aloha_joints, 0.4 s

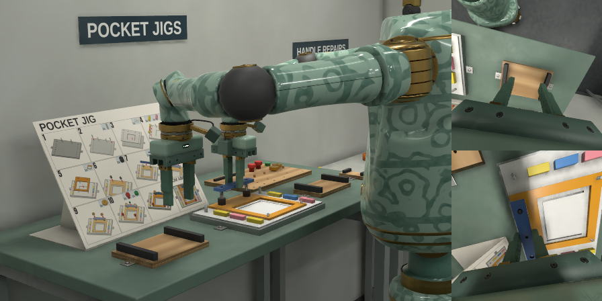R joints 89 25 -98 91 111 -94 26, 486 -100 71, 0 0 -100, -94 35 0, 23. L joints 91 50 -92 99 118 -103 61, 487 264 126, 0 0 -100, 35 94 0, 50. Torso joints 361. Base. Camera -39 1518 479, 31 -93 -19, -95 -32 -2
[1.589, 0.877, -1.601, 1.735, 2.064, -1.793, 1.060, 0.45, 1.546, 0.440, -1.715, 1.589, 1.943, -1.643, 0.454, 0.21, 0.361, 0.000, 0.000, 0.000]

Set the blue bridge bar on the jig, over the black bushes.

[1.589, 0.877, -1.601, 1.735, 2.063, -1.793, 1.060, 0.45, 1.516, 0.432, -1.720, 1.571, 1.908, -1.620, 0.441, 0.00, 0.361, 0.000, 0.000, 0.000]
